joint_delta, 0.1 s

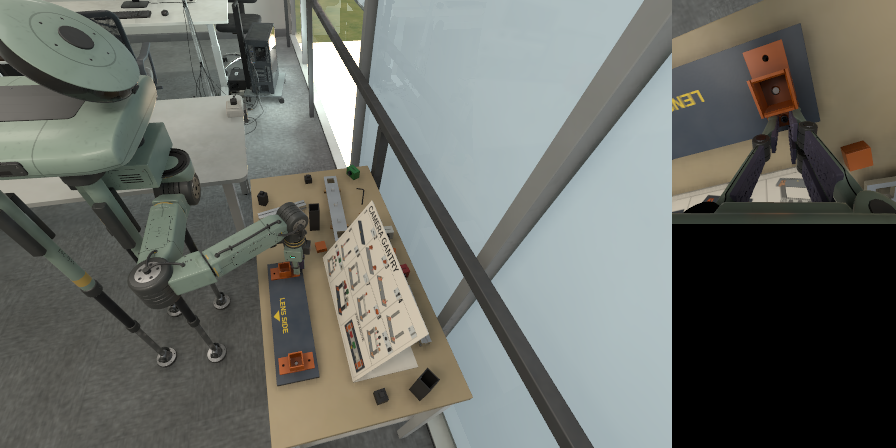R joints 92 94 -85 123 96 -92 44, 575 -207 39, 0 -1 -100, 23 97 -1, 12. Torso joints 621. Base. Camera 587 -794 939, 12 64 -76, 99 -14 4

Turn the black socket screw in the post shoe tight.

R496495503498501494337500 B500500500
